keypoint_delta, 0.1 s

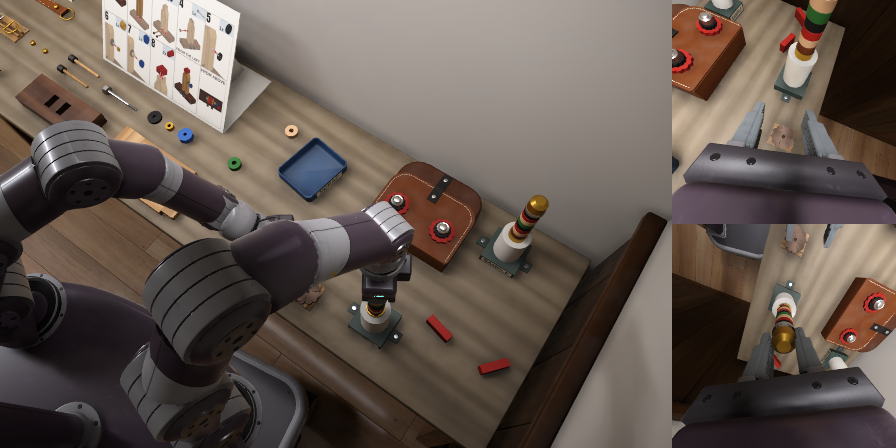R 34 849 264, 1 100 0, 6 0 100, 32. L -89 968 337, 67 69 -26, -36 1 -93, 53. Base. Camera 1104, -4 91 41, 100 4 0

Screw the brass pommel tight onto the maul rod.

R501500499480501518517500486 L500500500 B500500500
